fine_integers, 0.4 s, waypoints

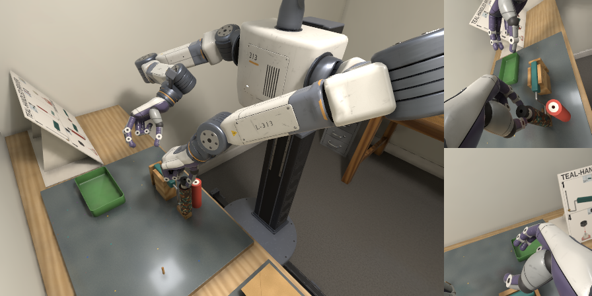R 499 -92 215, 41 58 -71, 82 -58 0, 52, tips 15 13 124, 23 80 125, 6 80 125, -10 40 66, -21 39 60. L 472 61 171, 1 0 -100, -43 90 -1, 8, tips 12 -30 125, 18 -61 125, 7 -44 70, -10 -41 62, -22 -41 57. Base. Camera 705 472 647, -52 -59 -62, -77 64 4
49938,-9204,21504,-23211,-12022,-9647,5193,1506,1334,12437,2342,8039,12545,595,8016,12515,-997,3970,6610,-2099,3887,5953,47174,6146,17117,-6869,30606,-89,794,1206,-2967,12465,1811,-6087,12531,660,-4435,6991,-961,-4110,6216,-2185,-4097,5650,0,0,0

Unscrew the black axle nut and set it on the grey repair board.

49913,-9211,21560,-23044,-12054,-9752,5179,1521,1321,12436,2347,8010,12549,594,8035,12519,-1043,3995,6679,-2091,3858,5976,47145,6135,17139,-6788,30713,0,1202,1720,-2554,12470,1490,-6623,12535,659,-4429,6921,-962,-4109,6219,-2168,-4098,5662,0,-93,-3
